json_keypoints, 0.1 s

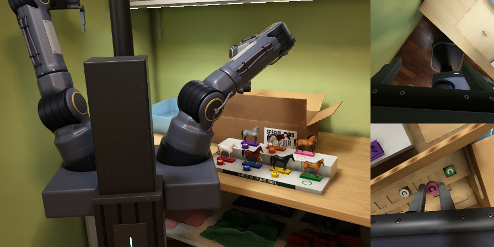R 491 -378 156, -6 8 -99, 82 57 0, 23. L 457 264 504, 0 0 -100, 0 -100 0, 110. Base. Camera -997 -123 565, 95 -3 -30, -4 -100 -4
{"right": {"points": [498.0, -387.5, 275.2, 473.3, -389.7, 155.8, 508.3, -365.4, 155.8]}, "left": {"points": [457.3, 264.0, 624.0, 457.1, 199.0, 504.0, 457.1, 329.0, 504.1]}, "base": [0.0, 0.0, 0.000]}

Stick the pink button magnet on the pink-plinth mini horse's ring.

{"right": {"points": [486.8, -393.2, 329.0, 463.3, -392.3, 209.7, 497.9, -372.7, 209.6]}, "left": {"points": [457.1, 264.0, 624.1, 457.0, 199.0, 504.1, 457.0, 329.0, 504.1]}}
